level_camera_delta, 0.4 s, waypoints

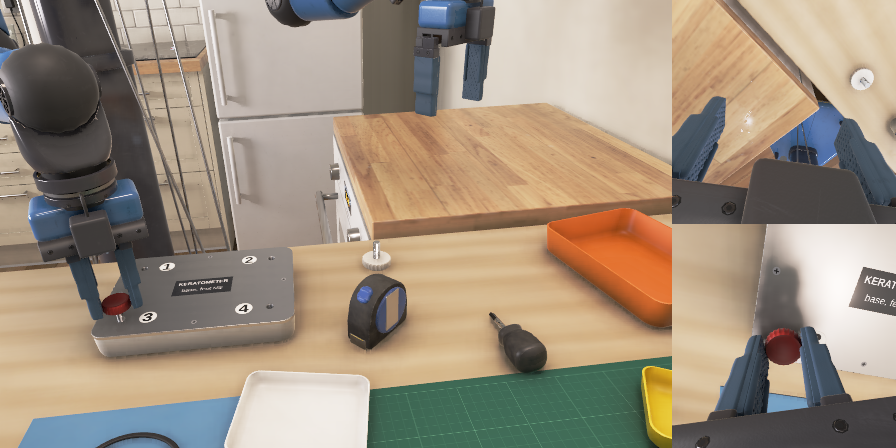R -251 309 430, 0 100 0, 89 0 46, 29. L 149 166 668, 0 100 0, -74 0 -67, 94. Base. Camera 371, -2 47 88, 100 4 0

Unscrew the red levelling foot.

R499500502500398501494 L500499501500500500500 B500500500
